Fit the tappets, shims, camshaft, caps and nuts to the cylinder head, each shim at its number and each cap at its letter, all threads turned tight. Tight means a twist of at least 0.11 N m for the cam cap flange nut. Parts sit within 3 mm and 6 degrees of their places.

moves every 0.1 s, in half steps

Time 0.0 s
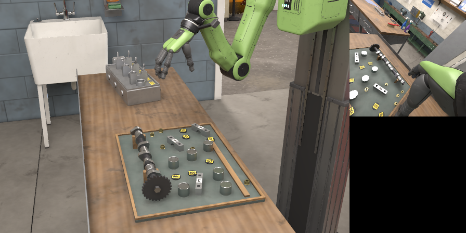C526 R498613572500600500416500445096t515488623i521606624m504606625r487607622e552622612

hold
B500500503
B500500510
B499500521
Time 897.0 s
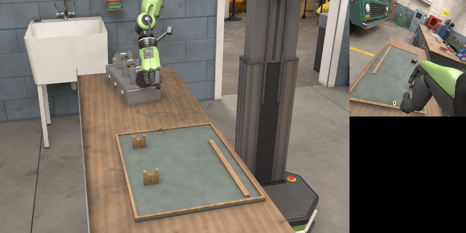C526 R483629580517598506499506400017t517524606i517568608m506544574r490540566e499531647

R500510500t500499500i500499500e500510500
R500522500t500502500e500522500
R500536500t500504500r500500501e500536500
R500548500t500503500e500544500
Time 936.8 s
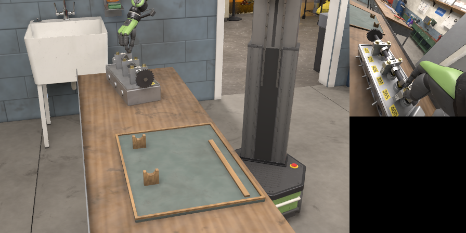C526 R443635720500600499440499420001t512536625i519558626m507545570r489541561e491533774

hold
Rt503499500i499501500
Rt502496500i499504500
Rt500496500i499504500
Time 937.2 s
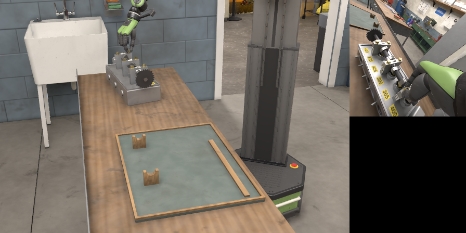C526 R443635720500600499439499420004t517535625i516561626m507545570r489541561e491533774

Rt496497500i503502500
Rt491500500i508499500
Rt488504500i511496500
Rt491506500i509495500
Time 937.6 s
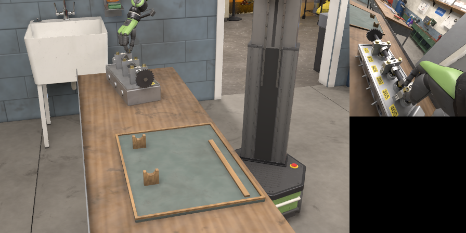C526 R443635720500600499439499420006t509533625i523562626m507545570r489541561e491533774

Rt496507499i503494499
Rt504509499i498492498
Rt507509499i495491498
Rt508507500i496494499
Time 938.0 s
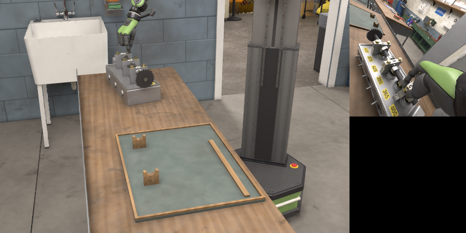C526 R443635720500600500439499420000t506539625i525555625m507545570r489541561e491533774

Rt508506499
Ri497496498
Rt508506498
Rt509507498i497496498
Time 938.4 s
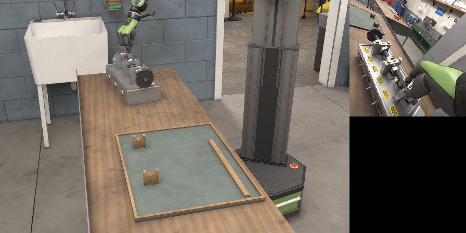C526 R443635720500600499439499420000t508538625i523556625m507545570r489541561e491533774

Rt509507497i496495497
Rt509508497
Ri496493497
Rt507509497
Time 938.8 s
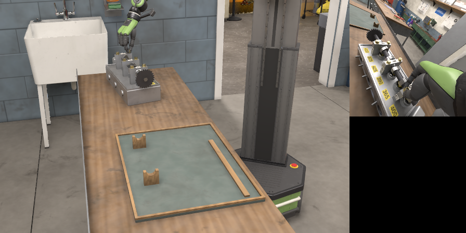C526 R443635720500600500439499420001t513536625i517559625m507545570r489541561e491533774

Rt504500500i498500500
Rt503497500i500503500
Rt502496500i500504500
Rt498497500i502503500
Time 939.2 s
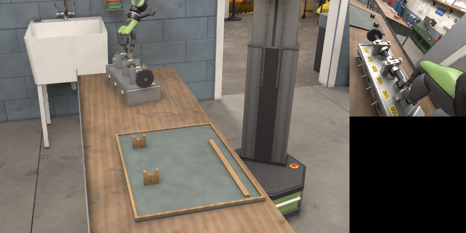C526 R443635720500600499439499420005t517534625i516562625m507545570r489541561e491533774

Rt492499500i506501500
Rt489502500i510497500
Rt489505500i510495500
Rt494506500i505494500
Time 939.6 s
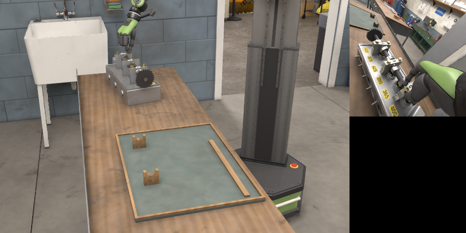C526 R443635720500600499439499420004t507534625i525561625m507545570r489541561e491533774

Rt501508499i500493499
Rt506510499i496491498
Rt508509499i496491498
Rt508506499i497495499
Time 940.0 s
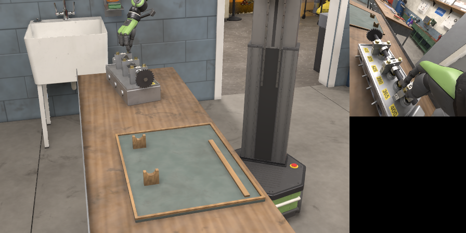C526 R443635720500600500439499420000t506539625i525555625m507545570r489541561e491533774

hold
R501500498t508506498i496496498
Rt509506498
Ri496496497
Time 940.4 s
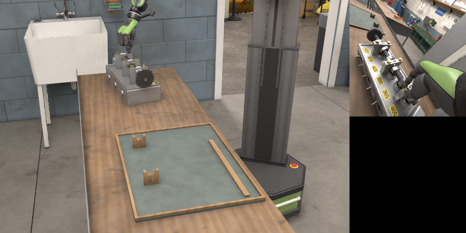C526 R443635720500600499439499420000t508537625i522557626m507545570r489541561e491533774

Rt509508497i496494497
Rt509508497
Rt508509497
Ri499492498
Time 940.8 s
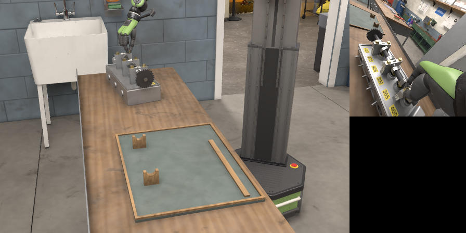C526 R443635720500600499439499420001t514536625i517559625m507545570r489541561e491533774

Rt503498500i498502500
Rt503496500i499504500
Rt500495500
Rt495497500i504502500
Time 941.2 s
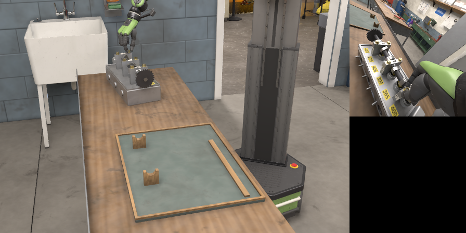C526 R443635720500600499439499420006t517533625i515563625m507545570r489541561e491533774

Rt490501500i509499500
Rt488505500i511496500
Rt492506500i508494500
Rt498507500i502493499
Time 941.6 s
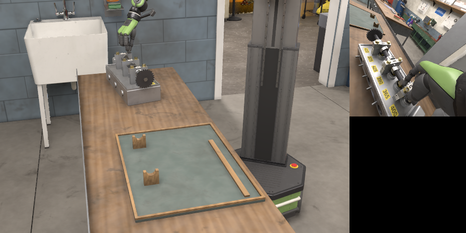C526 R443635720500600499439499420004t506534625i525561626m507545570r489541561e491533774

Rt505509499i497492498
Rt507510498i495491497
Rt508506499i496495499
hold
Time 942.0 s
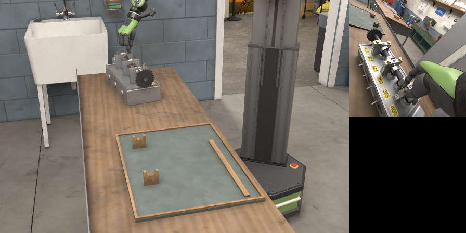C526 R443635720500600499439500420000t506539625i524555625m507545570r489541561e491533774

Rt508505499
Rt508506498i497496498
Rt509507498
Rt509508497i496495497
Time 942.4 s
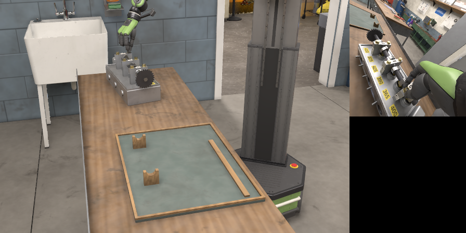C526 R443635720500600499439499420000t509537625i521557626m507545570r489541561e491533774

Rt509508497i496494497
hold
Rt507509497
Rt503499500i499500500
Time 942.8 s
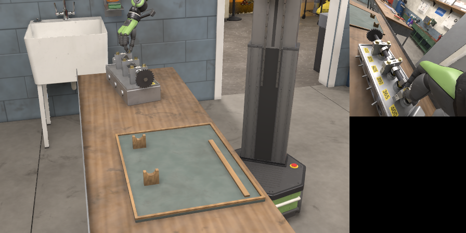C526 R443635720500600499440499420001t515536625i516560625m507545570r489541561e491533774

Rt503496500i499503500
Rt502496500i499504500
Rt497497500i502503500
Rt491500500i507500500
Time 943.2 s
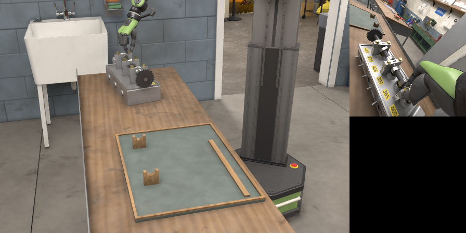C526 R443635720500600499439499420006t517533625i515563625m507545570r489541561e491533774

Rt488503500i511497500
Rt489505500i510495500
Rt496507500i505494499
Rt503508499i499492498
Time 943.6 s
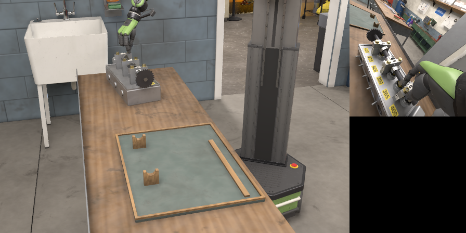C526 R443635720500600499439499420002t505535625i527560626m507545570r489541561e491533774

Rt507510499i495490498
Rt508507499i495493498
Rt508506499i497496499
hold
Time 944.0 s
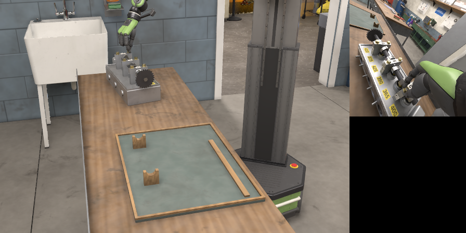C526 R443635720500600499439499420000t507539625i523555625m507545570r489541561e491533774

Rt508506498i497496498
Rt509507498i496496498
Ri496496498
Rt509508498i496494498
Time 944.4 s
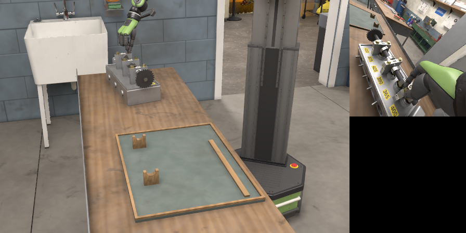C526 R443635720500600499439499420000t510537625i520558625m507545570r489541561e491533774

Rt509508497
Rt508509497
Rt504500500i498500500
Rt503497500i499502500
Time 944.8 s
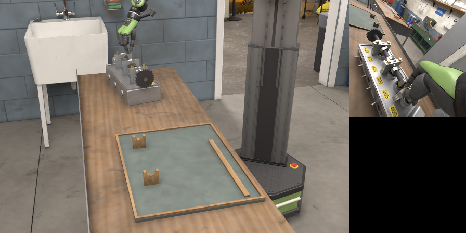C526 R443635720500600499439499420001t515536625i517560626m507545570r489541561e491533774

Rt502496499i498504499
Rt500497499i501503499
Rt494498500i505501500
Rt489502500i510498500
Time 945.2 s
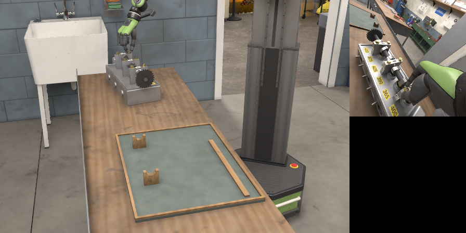C526 R443635720500600499439499420007t516532624i517563625m507545570r489541561e491533774

Rt488505500i511495500
Rt493506500i507494500
Rt500507500i501493499
Rt505509499i496492498
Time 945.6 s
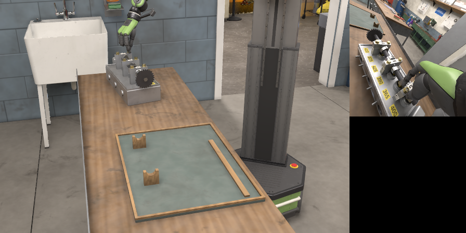C526 R443635720500600499439499420000t505537625i527558625m507545570r489541561e491533774

Rt507510499i495491498
Rt508507499i497495499
Ri497496499
Rt508506498i497496498
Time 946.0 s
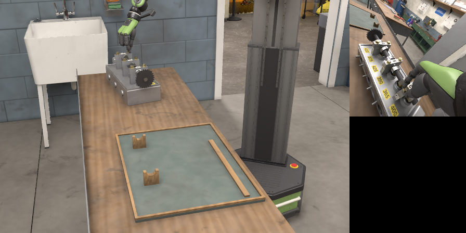C526 R443635720500600499439499420000t507539625i524554625m507545570r489541561e491533774

Rt508506498i496496498
Rt507507497
Rt506507497i496496498
Rt506508497
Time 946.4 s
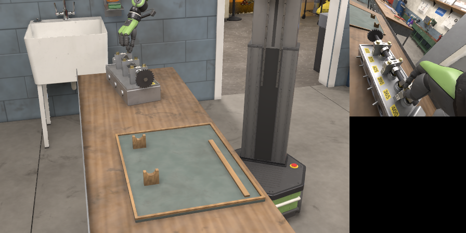C526 R444635719500600499440500420000t513538625i520555625m507545570r489541561e491533774

R496500502500502500500i497495498
Rt504508498
Rt501497500i498504500
Rt500494500i499507500
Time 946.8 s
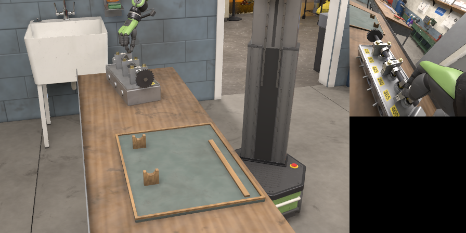C526 R444635719500600499439500421000t518538624i516558625m507545570r489541561e491533773

Rt498493500
Rt495496500i503504500
Rt491500500i508499500
Rt488504500i511496500
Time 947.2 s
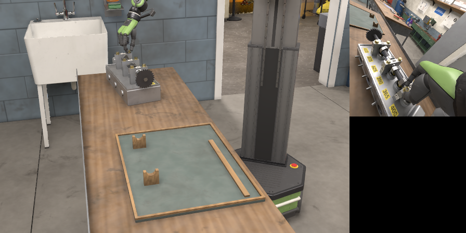C526 R443635720500600499439500421007t513532624i519564625m507545570r489541561e491533774

Rt491506500i509494500
Rt496507500i503494500
Rt504508500i498492499
Rt507509499i495491498
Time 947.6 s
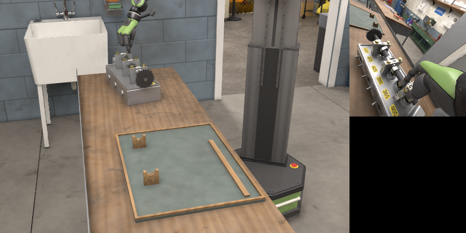C526 R443635720500600499439500421000t505538625i527558625m507545570r489541561e491533774

Rt508506499i496494498
hold
Rt507505499i497496498
Rt508506498i497496498
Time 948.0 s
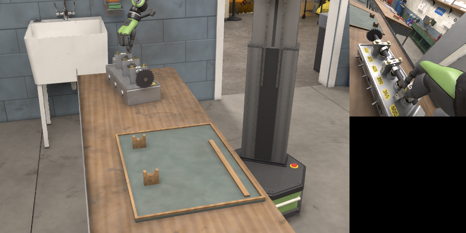C526 R443635720500600500439500421000t508539625i523555625m507545570r489541561e491533774

Rt508506498i496496498
Rt508507498i496495498
Rt507508497i496494497
Rt506508497
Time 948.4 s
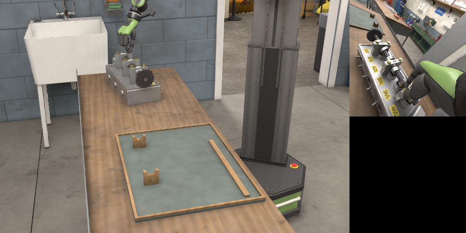C526 R443635719500600499439500421000t514537625i518558625m507545570r489541561e491533774

Rt505508497
Rt501499500i498501500
Rt500495500i498504500
Rt500494500i499505500
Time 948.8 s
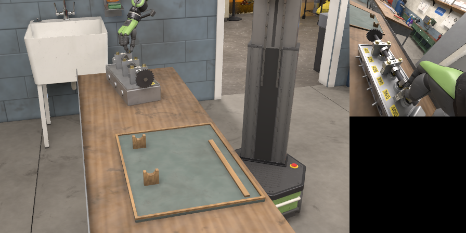C526 R443635719500600499439500421001t517537625i516560625m507545570r489541561e491533773

Rt497495500i501503500
Rt493499500i507501500
Rt488503500i510497500
Rt489506500i511495500
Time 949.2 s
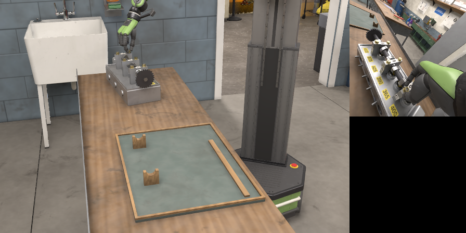C526 R443635720500600499439500421007t511533625i522563625m507545570r489541561e491533774

Rt494506500i505494500
Rt501508499i500493499
Rt506509499i495491498
Rt507509499i495491498
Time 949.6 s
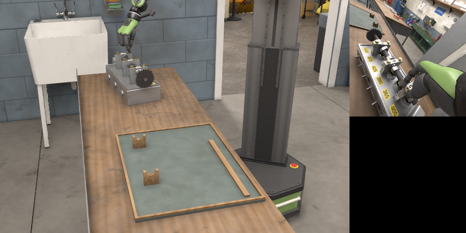C526 R443635720500600499439500421000t506539625i525555625m507545570r489541561e491533774

Rt508506500i497495499
Rt508505499i498495498
Ri497495498
Rt509506498
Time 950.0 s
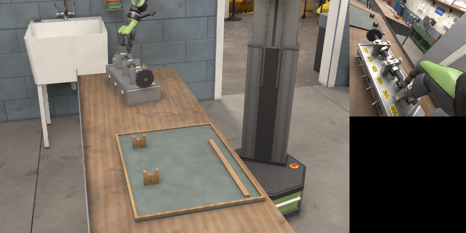C526 R443635720500600499439500421000t508538625i523556625m507545570r489541561e491533774

Ri496495497
Rt509507497i496494497
Rt508508497i496494497
hold
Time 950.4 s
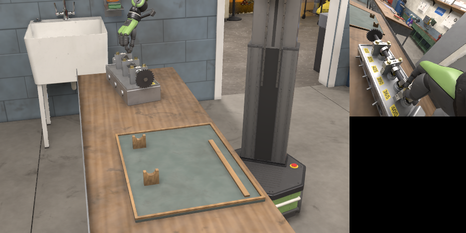C526 R443635720500600499439500421000t514537625i519558625m507545570r489541561e491533773

hold
Rt500497500i499502500
Rt500494500i499505500
Rt498494500
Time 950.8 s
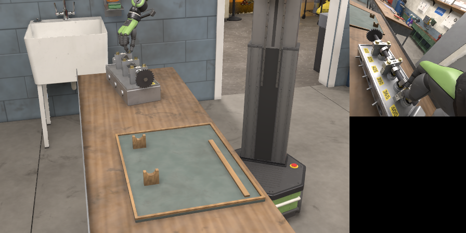C526 R443635719500600499439500421003t518536625i516561625m507545570r489541561e491533773

Rt494497500i504502500
Rt490501500i509499500
Rt488505500i511496500
Rt492506500i508494500
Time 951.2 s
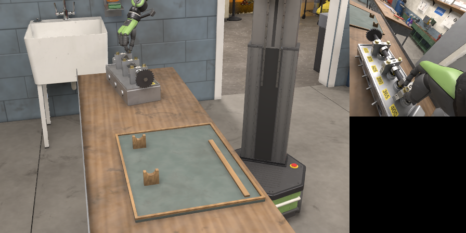C526 R443635720500600499439500421005t508534625i524562625m507545570r489541561e491533774

Rt498507499i502493499
Rt505509499i497491498
Rt507509499i495491498
Rt508506500i496495499
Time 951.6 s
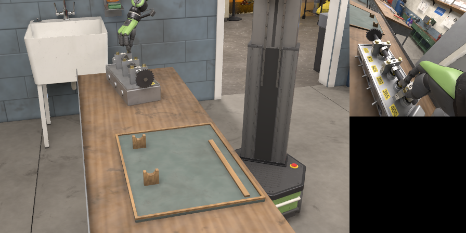C526 R443635720500600499439500421000t507540625i525555625m507545570r489541561e491533774

hold
Rt508505499i497496498
Rt508506498i497495498
Rt508506497i496495497
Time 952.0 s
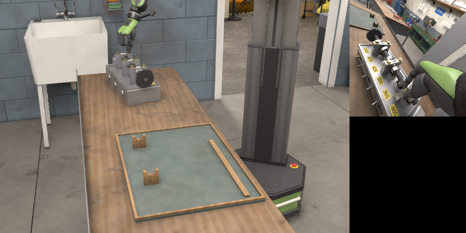C526 R443635720500600499439500421000t509538625i522556625m507545570r489541561e491533774

Rt508507497
Rt507508497i496494497
Rt506508498i497493498
hold
